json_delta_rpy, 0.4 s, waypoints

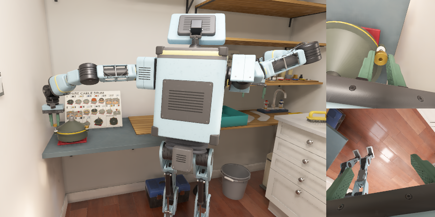R 326 -349 1117, 0 0 -100, 0 -100 0, 110. L -190 797 936, -1 -1 -100, -54 84 0, 23. Base. Camera -1109 -191 1359, 92 30 -25, 31 -95 3

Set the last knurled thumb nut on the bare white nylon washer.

{"right": {"position": {"x": 0.6, "y": 0.3, "z": 0.4}, "rotation": {"roll": 0.0, "pitch": -0.1, "yaw": 0.0}}, "left": {"position": {"x": 1.3, "y": 3.0, "z": -9.5}, "grip": 0.11}, "base": {"forward": 0.4, "left": -0.3, "turn_left": 0.0}}
